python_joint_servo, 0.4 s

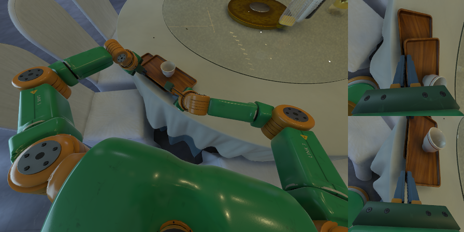R joints 73 11 -94 103 -147 64 32, 414 99 49, 54 43 -73, 83 -41 37, 5. L joints 77 60 -85 86 66 -56 -79, 508 296 50, 53 2 -85, 79 -39 48, 5. Torso joints 701. Camera 113 19 488, 41 12 -90, 28 -96 0
right.servo_j([1.279, 0.195, -1.648, 1.805, -2.561, 1.113, 0.562])
right.gripper.move(0.005)
left.servo_j([1.339, 1.044, -1.479, 1.507, 1.148, -0.978, -1.386])
left.gripper.move(0.005)
torso.move(0.701)

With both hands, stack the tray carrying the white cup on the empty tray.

right.servo_j([1.269, 0.000, -1.625, 1.504, -2.529, 1.025, 0.501])
right.gripper.move(0.000)
left.servo_j([1.339, 0.971, -1.442, 1.171, 1.318, -0.933, -1.711])
left.gripper.move(0.000)
